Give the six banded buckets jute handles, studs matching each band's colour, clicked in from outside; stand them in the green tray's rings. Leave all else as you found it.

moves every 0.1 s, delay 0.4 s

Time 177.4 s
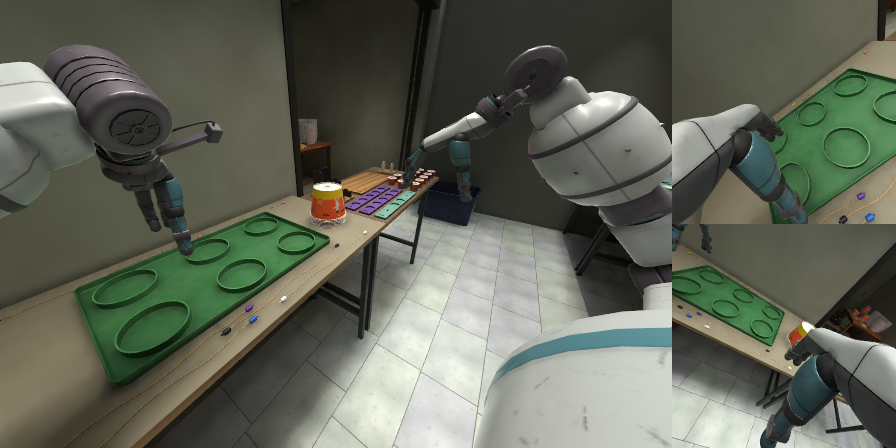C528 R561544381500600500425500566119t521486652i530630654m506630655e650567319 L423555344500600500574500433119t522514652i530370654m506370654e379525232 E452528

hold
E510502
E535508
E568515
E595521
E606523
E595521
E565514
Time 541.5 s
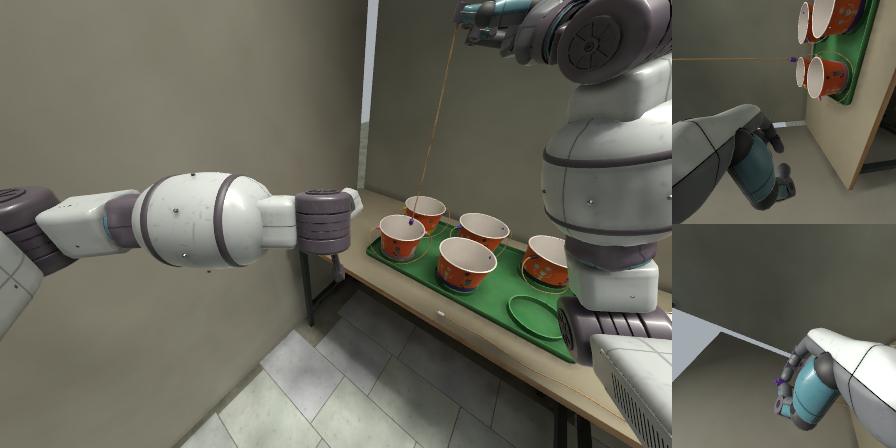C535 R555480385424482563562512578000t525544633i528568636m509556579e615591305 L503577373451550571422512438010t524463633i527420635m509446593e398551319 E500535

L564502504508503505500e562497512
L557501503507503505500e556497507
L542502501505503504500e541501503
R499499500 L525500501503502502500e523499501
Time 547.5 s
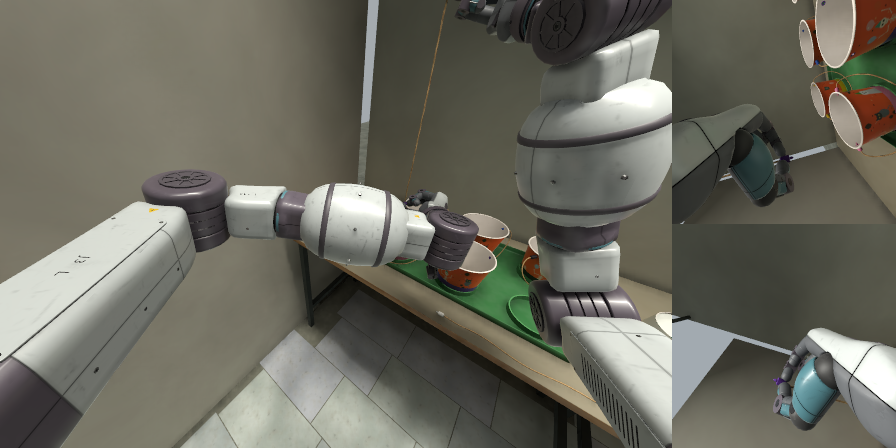C535 R551472388426474562561512578000t526544633i528568635m509556579e609590309 L550579388451525584416512447000t524457633i527430635m509446593e442550331 E500535

Lt501493496i501507495m500501496
Lt501491496i502508495
Lt501490496i502510495m500500496
Lt501493497i502507497m500500498
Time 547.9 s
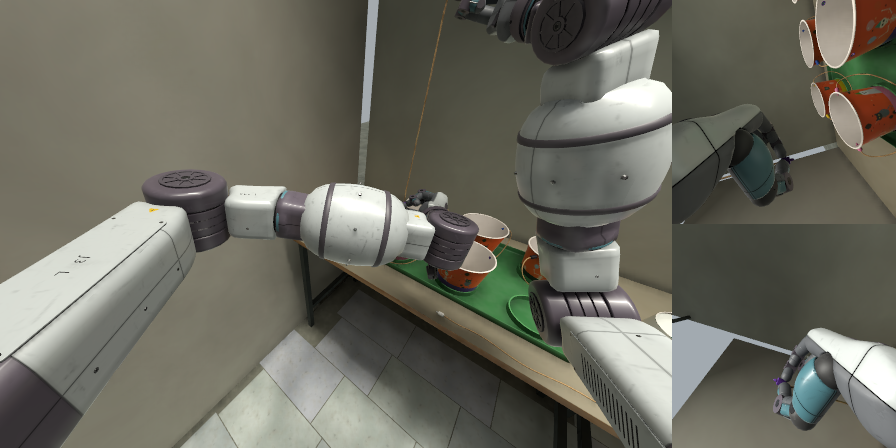C535 R551472388426474562561512578000t526544633i528568635m509556579e609590309 L550579388451525584416512447000t524457633i527431636m509446592e442550331 E500535

Lt500498499i500503499m500500501
Lt500501500i499500500
Li499499500m500500502
Lt500502500i500498500
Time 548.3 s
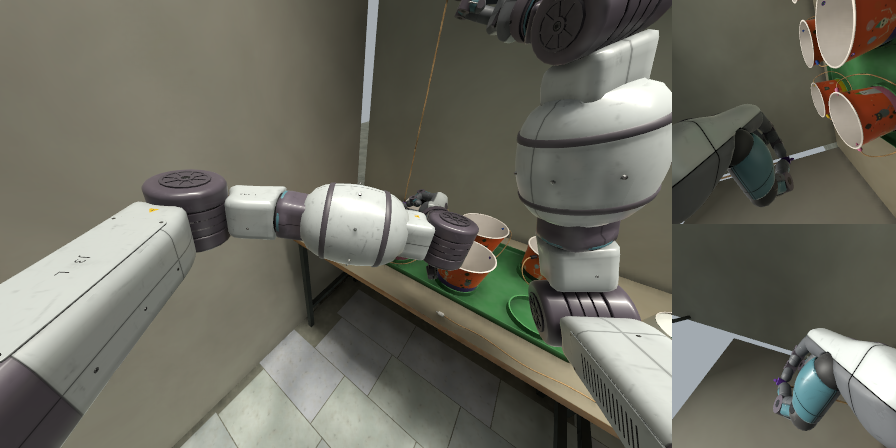C535 R551472388426474562561512578000t526544633i528568635m509556579e609590309 L550579388451525584416512447000t524456634i528431636m509446588e442550331 E500535

hold
Lt500505499i499493499m500500502
Lt500507499i499491499
Lt500505500m500499502
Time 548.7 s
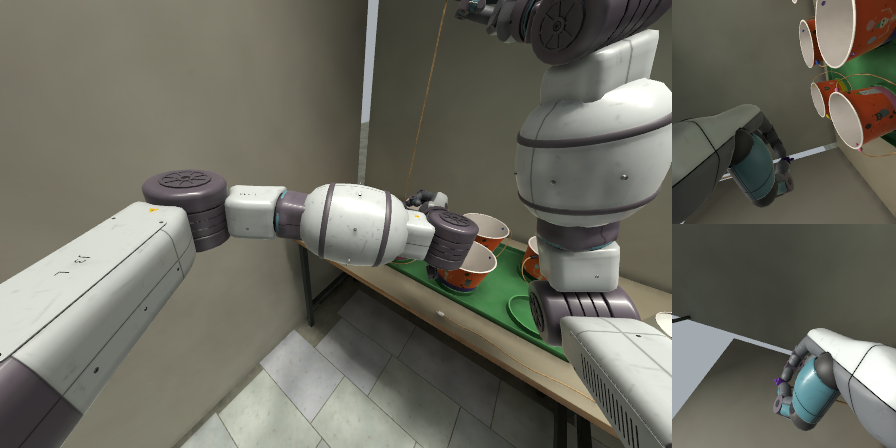C535 R551472388426474562561512578000t526544633i528568635m509556579e609590309 L550579388451525584416512447000t524457634i527430636m509446590e442550331 E500535

Lt500502500m500499502
hold
hold
hold
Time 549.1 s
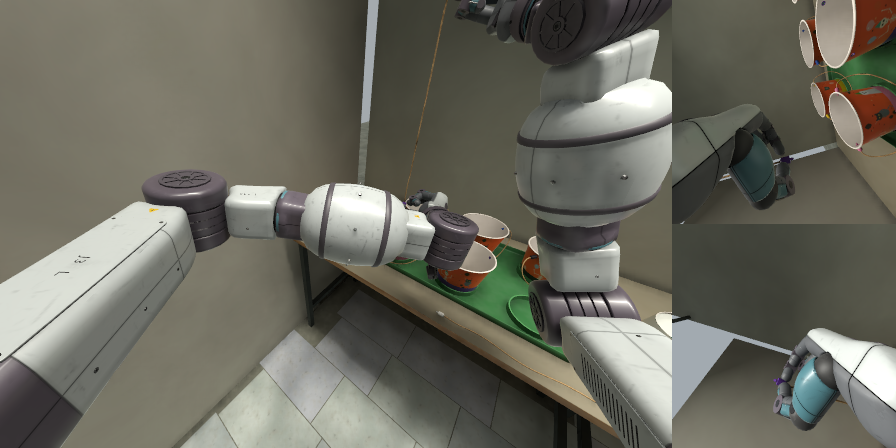C535 R551472388426474562561512578000t526544633i528568635m509556579e609590309 L550579388451525584416512447009t524464633i526422635m509446592e442550331 E500535

hold
L499500501
L499500502
L499500502
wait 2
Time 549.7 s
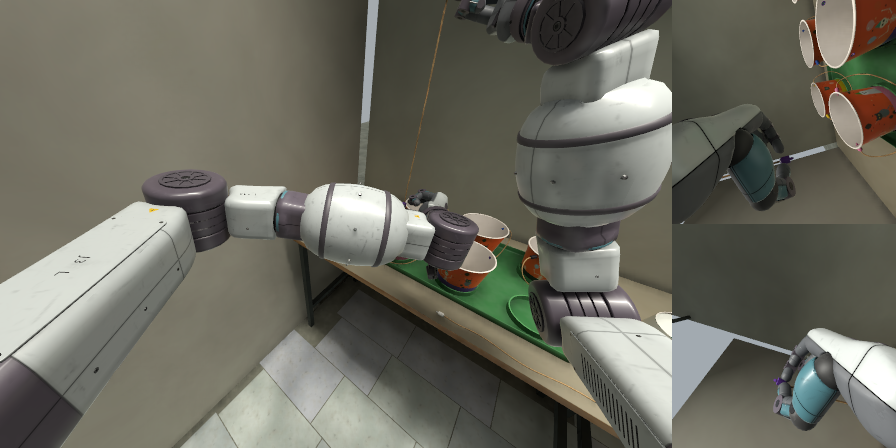C535 R551472388426474562561512578000t526544633i528568635m509556579e609590309 L550579388451525584416512447010t524463633i526420635m509445593e441550331 E500535

hold
Lt500496500i500503500
Lt500494500i500505500
hold
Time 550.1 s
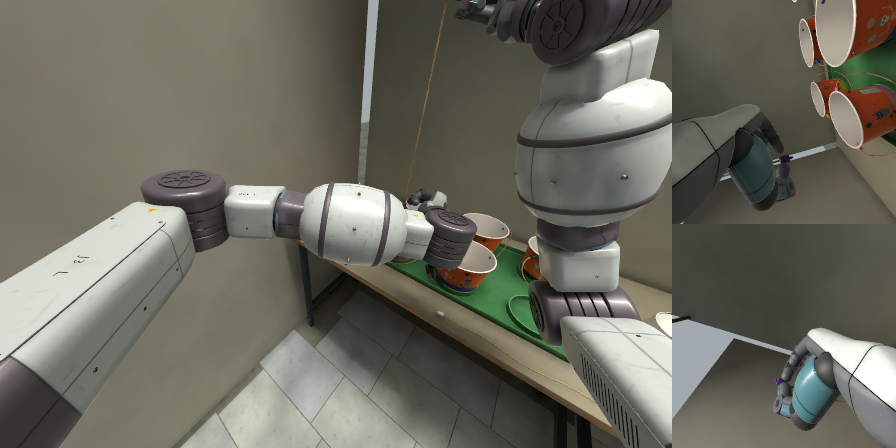C535 R551472388426474562561512578000t526544633i528568635m509556579e609590309 L550579389451525584416512447010t524463633i526420635m509445593e441550331 E500535

Li501505500
Li501505500
Lt500499500i501505500
Lt500498500i500505500
Lt500501500i499500500
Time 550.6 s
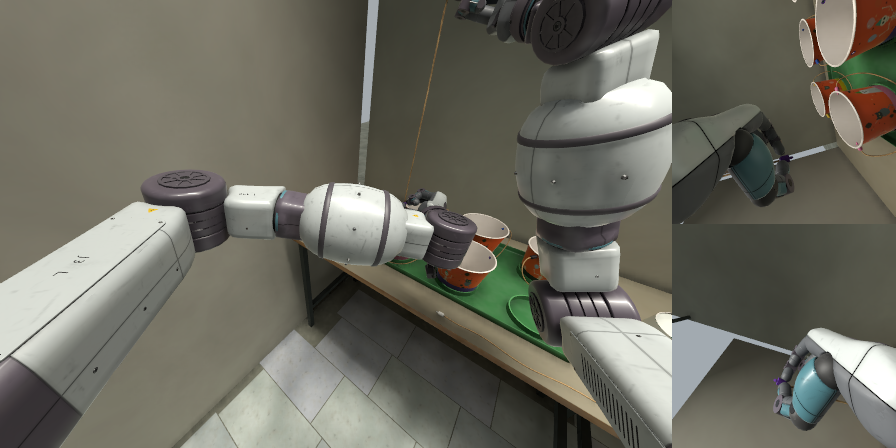C535 R551472388426474562561512578000t526544633i528568635m509556579e609590309 L550579389451525584416512447002t524458633i527425635m509445593e441550331 E500535

Lt500498499i500502499m500500499
Lt501494497i501505496m500501496
Lt501492496i502508495
Lm500500496
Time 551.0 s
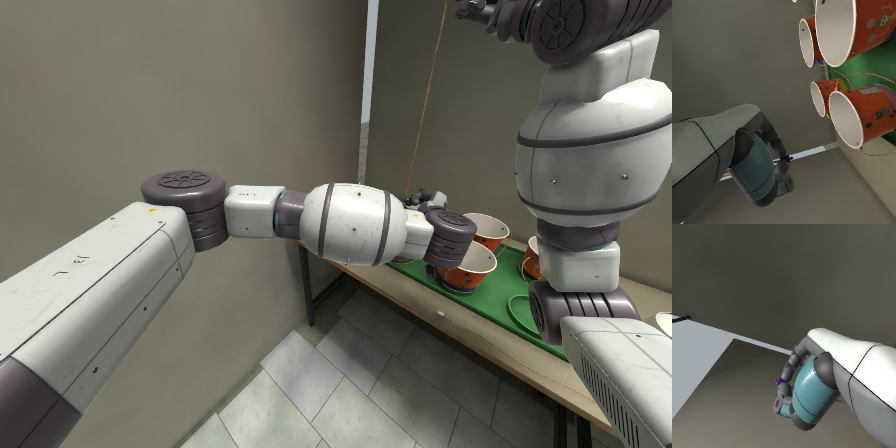C535 R551472388426474562561512578000t526544633i528568635m509556579e609590309 L550579389451525584416512447000t524457633i527430636m509445593e441550331 E500535

Lt501492497i502508497m500500496
Li501508497m500500496
Lt500495498i500505498m500500496
Lt500497499i500503499m500500496
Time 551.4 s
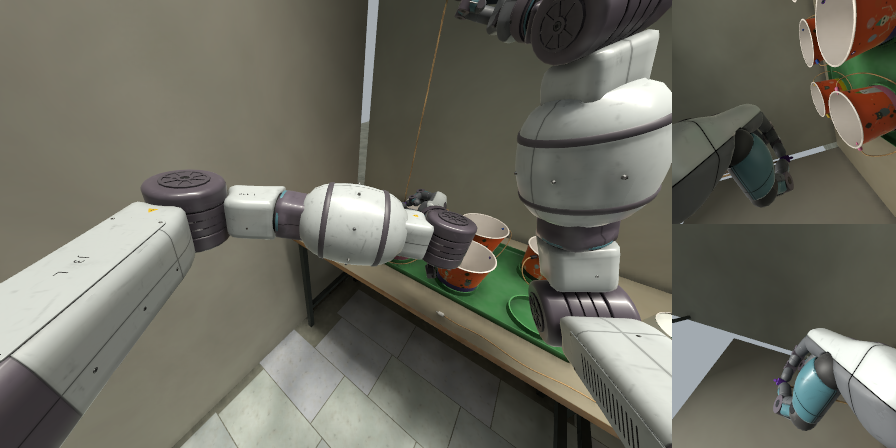C535 R551472388426474562561512578000t526544633i528568635m509556579e609590309 L550579389451525584416512447000t525456632i528430635m509446589e441550331 E500535

Lm500500496
Lm500500496
Li500503498
Lm500499498
